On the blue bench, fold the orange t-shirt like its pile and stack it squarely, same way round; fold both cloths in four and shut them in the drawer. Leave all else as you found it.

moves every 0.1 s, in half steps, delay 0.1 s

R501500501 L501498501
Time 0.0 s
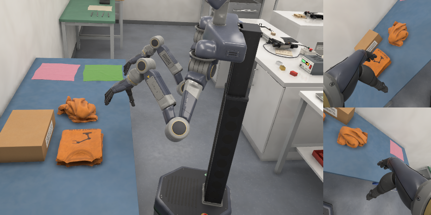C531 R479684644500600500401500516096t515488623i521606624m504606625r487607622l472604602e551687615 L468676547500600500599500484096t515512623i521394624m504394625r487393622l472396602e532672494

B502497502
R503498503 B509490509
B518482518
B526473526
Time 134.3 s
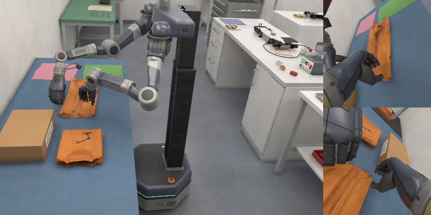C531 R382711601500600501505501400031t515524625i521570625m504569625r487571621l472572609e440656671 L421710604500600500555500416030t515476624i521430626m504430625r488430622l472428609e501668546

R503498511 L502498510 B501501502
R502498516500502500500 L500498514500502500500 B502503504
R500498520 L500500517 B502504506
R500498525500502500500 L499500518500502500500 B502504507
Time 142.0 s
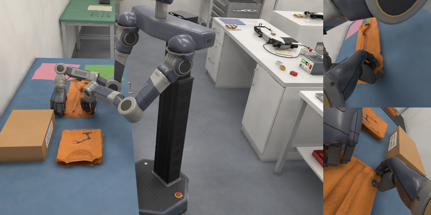C531 R382729600500600500506500400012t516538621i520563624m504566624r487566621l473567610e449697630 L421728605499600501539501408007t516458620i521438623m504435623r488434622l472432609e483671524

Rt502519493i500489497m500494499r500497500l500498500 L504506499t502486495r500503500
R501502501t501513495i500491497m500495499r500497500l500497500 Lt501493498i499507499m500503500r500503500l501503500
R501504501t500508498i500492498r500496500l500496500 L504506499t500496499i499506499r500503500l501503500
Rt500502500i500494499m500498501r500496500l500496500 L504508499t500501501i499504500m500501501r500503500l500504500
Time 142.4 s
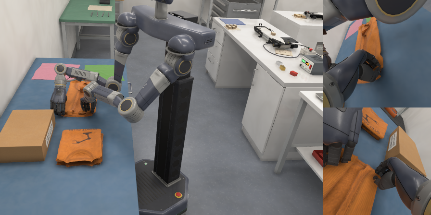C531 R382729600500600500506500400003t517544620i521562624m504562623r487562622l473564610e449697630 L421729605499600501539501408000t516453619i521440623m504438623r488438622l473436609e483671524

R503504500t499498501i500496500m500500501 Lt500504502i500502500r500503500
R503506500t499498501i500497500m500499501r500497500l500498500 Lt500504502
Rt499497501l500498500 Lt500504502i500501500m500500501r500502500l500502500
Rt500502500i500496499 L503508497t500497500i500503500m500501501
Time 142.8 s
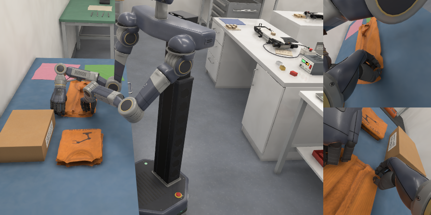C531 R382729600500600499506499400005t516541621i521560624m504561625r487558622l473561610e449697630 L421729605499600501539501408002t516458621i521442623m504439623r488441622l472439609e483671524

Rt501511496i500492498m501496499 Lt501487495i500508498m500504500
Rt502521490i499486495m501493497r500499500l500499500 Lt503475487i499514494m501507498r500501500
Rt504529484i499481492m501491496 Lt504472484i499517493m501509497r500502500l500502500
Rt504529483i499480492m500491496r500498500l500498500 Li499518493
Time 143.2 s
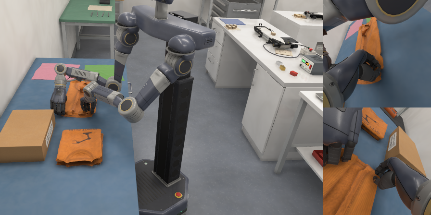C531 R382729600500600499506499400002t517543621i520560624m505559624r487557622l472559610e449697630 L421728605499600501539501408000t516455621i520442624m504442623r488443622l472441609e483671524

Lm500508497r500502500
R501504501t504529483 Lt504472484i500519492m500508497r500502500l500502500
Ri500479491m500491496r500499500l500499500 Li500520492m500509497r500502500
Rt504530483i500478491r500499500 Lt504471483r500502500
Rl500499500 Lm501510496r500502500l501502500
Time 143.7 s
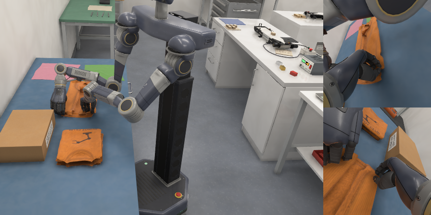C531 R382728600500600499506499400000t517544621i522560625m504558624r487556622l472558610e449697630 L421728605499600501539501408000t517454620i528445624m504442624r488445622l472443609e483671524

Rm501490496r500499500l500499500 Li490515493m501510496r500502500
Rt502531482r500499500l500498500 Ll500502500
Ri495478491m501489496 Li494513493
Rr500499500 Li499517492m501511496r500501500
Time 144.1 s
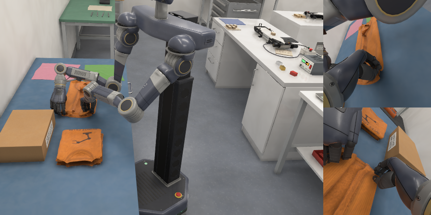C531 R382728600500600499506499400000t518544621i525559625m504559625r487554622l472556610e449697630 L421728605499600501539501408000t510449618i519446624m504441624r488447622l472445610e483671524

Rr500499500
Rt504529483m501490496r500498500l500499500 Lt509477486
Rm501489495
Li497509495m501513495
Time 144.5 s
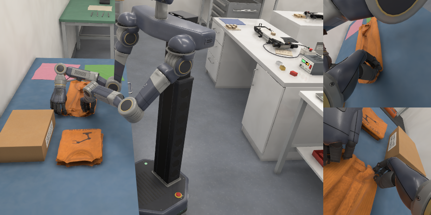C531 R382728600500600500506500400000t517547621i529556625m504557625r487553622l472555610e449697630 L421728605499600501539501408000t514446617i521456620m504441625r487448622l472446609e483671524

Rt504529483r500499500l500499500 Lt506480488
Rt504529482
Ri490481492 Li501506497
hold
